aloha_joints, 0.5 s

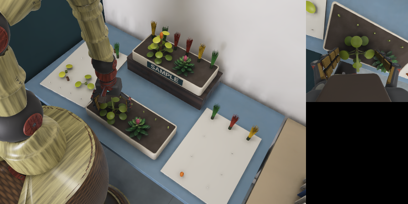R joints -9 6 65 100 -11 8 -7, 381 49 102, 1 -3 -100, 45 -89 3, 119. Torso joints 380. Base. Camera -54 -436 1053, 48 32 -82, 58 -81 3
[-0.156, 0.112, 1.138, 1.753, -0.195, 0.132, -0.117, 0.90, 0.380, 0.000, 0.000, 0.000]

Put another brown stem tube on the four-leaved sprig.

[-0.155, 0.108, 1.131, 1.761, -0.189, 0.134, -0.124, 0.99, 0.380, 0.000, 0.000, 0.000]
